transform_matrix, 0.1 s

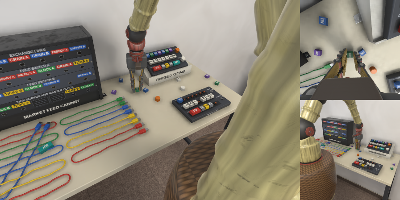R 656 110 34, 0 0 -100, -11 -99 0, 21. Base. Camera -57 274 570, 72 -24 -65, -29 -96 3
matrix: 0.994 -0.110 0.000 0.656 -0.110 -0.994 0.003 0.110 -0.001 -0.003 -1.000 0.034; gripper: 0.021
base: 0.000 0.000 0.000

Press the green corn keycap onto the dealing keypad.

matrix: 0.999 0.038 -0.002 0.644 0.038 -0.999 0.002 0.094 -0.002 -0.002 -1.000 0.063; gripper: 0.016
